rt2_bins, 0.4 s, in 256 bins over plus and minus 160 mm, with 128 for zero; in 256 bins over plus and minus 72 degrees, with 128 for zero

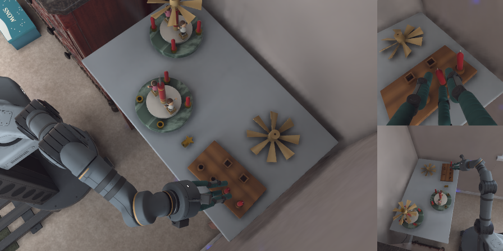R 472 -637 75, 71 -31 -64, -6 -92 38, 30. Camera 323 -652 1051, 20 23 -95, 77 -63 0

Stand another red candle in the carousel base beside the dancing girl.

0 131 127 125 128 128 128 196
